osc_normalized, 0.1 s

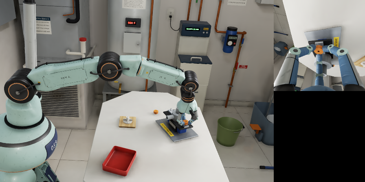R 711 120 97, 10 24 -97, -96 29 -3, 21, tips 0 -19 147, 13 10 144, -17 10 147. Base. Camera 474 -980 807, -1 89 -45, 100 4 5

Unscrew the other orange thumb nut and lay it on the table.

[0.000, 0.000, 0.000, 0.000, 0.000, 0.000, 0.91, 0.000, 0.000, 0.000, 0.000, 0.000, 0.000, 0.000, 0.000, 0.000, 0.000, 0.000, 0.000]
